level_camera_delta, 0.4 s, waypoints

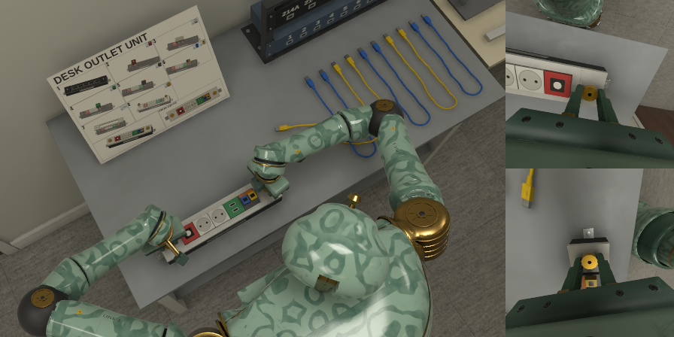R 31 1366 432, 0 100 0, 64 0 -77, 27. L -226 1365 280, 0 100 0, -88 1 -48, 26. Base. Camera 1430, -1 94 33, 100 1 0

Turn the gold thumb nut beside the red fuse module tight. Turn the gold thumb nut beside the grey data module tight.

R500501501500581500488 L500499500501580501488 B500500500
